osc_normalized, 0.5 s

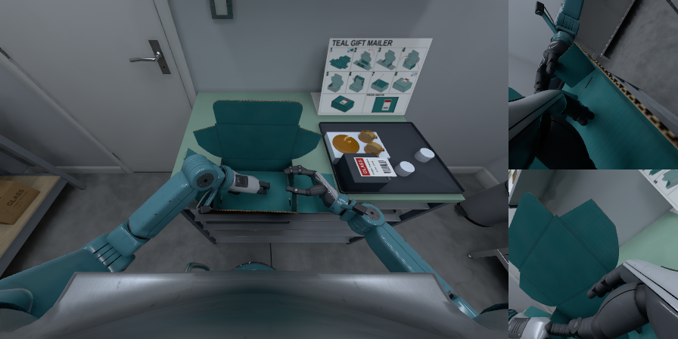R 382 -109 86, 3 100 -6, 100 -3 2, 49, tips 23 25 126, 20 83 129, 7 96 126. L 391 19 15, 30 -3 -95, -1 100 -3, 96, tips 15 13 122, 21 -102 125, 4 -103 125. Base. Head 0 56. Camera 126 0 540, 56 0 -83, 0 -100 0

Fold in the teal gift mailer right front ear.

[0.034, 0.002, -0.015, 0.002, -0.079, 0.003, -0.07, -0.005, -0.083, -0.002, 0.002, -0.006, -0.013, 0.000, -0.057, -0.003, 0.000, 0.000, 0.000, 0.000, 0.000, 0.000, -0.79, 0.000, 0.000, 0.000, 0.000, 0.000, 0.000, 0.000, 0.000, 0.000, 0.000, 0.000, 0.000, 0.000, 0.000]
